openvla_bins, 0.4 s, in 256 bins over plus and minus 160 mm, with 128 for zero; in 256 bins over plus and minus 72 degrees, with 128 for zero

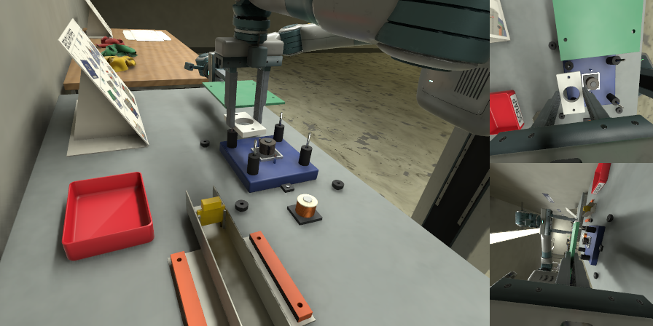R -40 -236 864, 39 50 -77, -7 85 52, 6. L -1 -97 635, -7 85 52, 90 -16 40, 55. Base. Camera 1175, 7 -86 -51

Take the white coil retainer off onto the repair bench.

128 128 128 128 128 128 1 78 172 130 127 130 129 87 128 128 128
